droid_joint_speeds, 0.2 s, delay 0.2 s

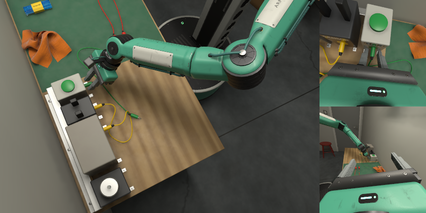R joints -15 45 50 121 -53 74 -68, 410 -430 1218, 55 83 -8, 79 -48 38, 110. L joints 78 20 -110 81 -140 47 76, 730 45 854, 60 -14 -79, -23 -97 0, 28. Torso joints 705. Base. Camera 831 419 1706, -27 -17 -95, -77 63 11

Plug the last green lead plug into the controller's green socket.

[0.00, 0.00, 0.00, 0.00, 0.00, 0.00, 0.00, 0.00, 0.07, 0.17, 0.13, 0.48, -0.07, 0.62, 0.47, 0.70, -0.001, 0.000, 0.000, 0.00]
